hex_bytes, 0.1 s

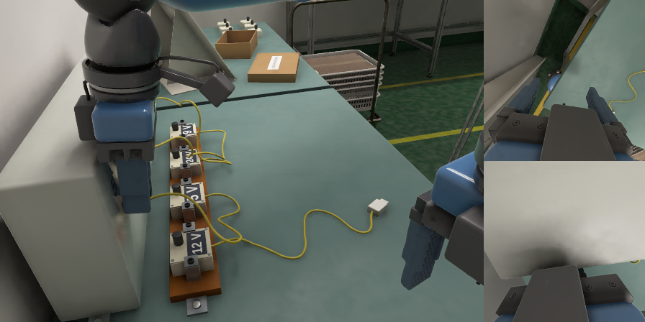R -134 246 324, -13 99 -2, -16 0 99, 17. L 162 263 170, 0 100 0, -49 0 87, 94. Base. Camera 365, -4 54 84, 100 7 0

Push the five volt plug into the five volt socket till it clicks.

7FC8007F67FF801807AC78008008008008008000007FC802801
